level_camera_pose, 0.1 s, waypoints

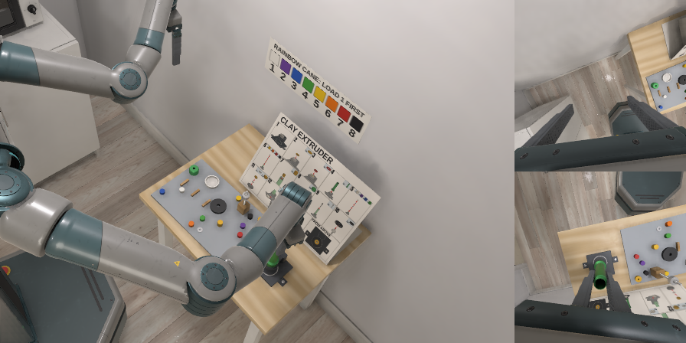R 230 1273 646, 0 100 0, -40 0 92, 28. L -152 1123 1270, 0 100 0, 52 0 -85, 128. Base. Camera 1434, 11 81 58, 99 -13 0
R557818411500600500460500592028 L462781567500600500552500415128 B500500500

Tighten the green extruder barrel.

R557818411500600500448500585018 L462781568500600500552500415128
